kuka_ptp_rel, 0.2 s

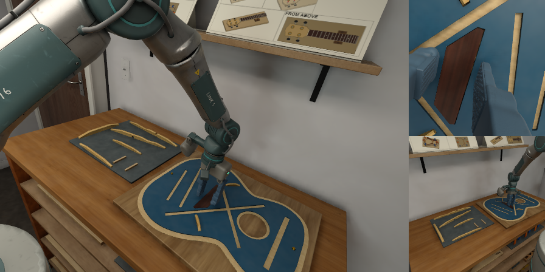R joints 20 43 98 6 42 -20, 567 -172 54, -3 9 -100, 7 99 8, 43. Torso joints 273. Base. Camera 88 -383 548, 79 39 -47, 51 -85 14

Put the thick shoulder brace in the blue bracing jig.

PTP_REL {A1 -2.35, A2 -1.43, A3 0.74, A4 0.87, A5 0.66, A6 1.73}
